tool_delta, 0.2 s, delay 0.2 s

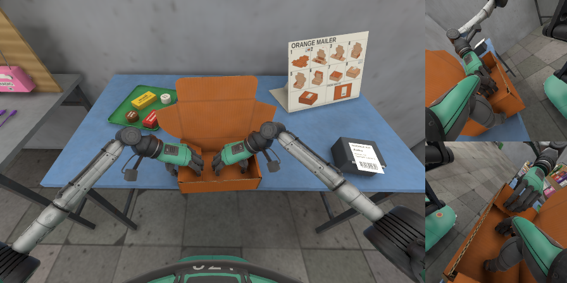R 63 560 321, -1 100 1, -100 -1 -6, 75, tips 15 2 125, 21 92 125, 4 92 125, -13 93 122, -28 94 108. L -86 526 294, 15 99 1, -99 15 -5, 54, tips 15 -15 124, 21 -84 125, 4 -85 125, -12 -82 122, -27 -83 109. Base. Head 0 48. Camera 577, 0 77 63, 100 0 0

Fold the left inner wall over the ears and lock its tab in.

R501501511497501500485t499510501i500499500m500501500r500500500l500500500 L493507513497501500478t500494500i500507500m500503500r500504500l500504500 B500500500 E500500
